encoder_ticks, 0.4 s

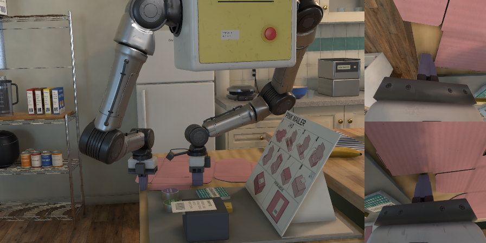R joints 40 13 -100 88 40 -73 19, 308 16 14, 0 0 -100, 94 -35 0, 0. L joints -1 24 -31 99 20 -85 8, 338 208 13, 0 0 -100, -42 -91 0, 0. Torso joints 575. Base. Camera -1168 486 506, 95 -27 -17, -28 -96 -3
2507,2193,916,3052,2499,1218,2260,0,2036,2321,1690,3172,2271,1080,2134,0,575,0,0,2048

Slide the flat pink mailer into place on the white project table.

2505,2191,916,3049,2498,1219,2259,1,2032,2316,1685,3172,2265,1082,2138,0,574,0,0,2048
